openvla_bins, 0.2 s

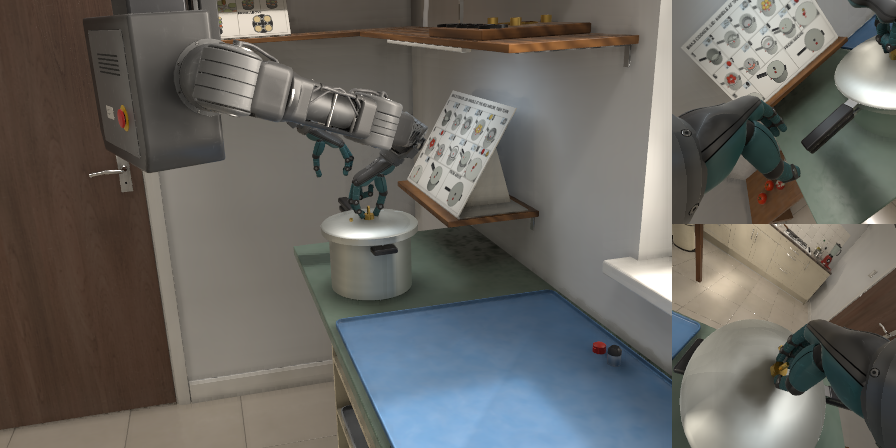R 85 -31 1675, 5 95 30, -100 6 -1, 19, tips 15 32 123, 25 67 126, 6 65 125, -10 40 61. L -10 -150 1912, 6 95 31, -100 7 -2, 60, tips 15 -9 124, 21 -84 125, 4 -84 125, -12 -85 122. Base. Camera 687, -6 -95 -31

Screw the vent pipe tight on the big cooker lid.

128 128 128 131 203 152 11 128 128 128 128 127 128 128 128 128 128 128 127 128 128 128 128 128 128 159 128 128 128 128 128 128 128 128 128 128 128 128 128 128 128
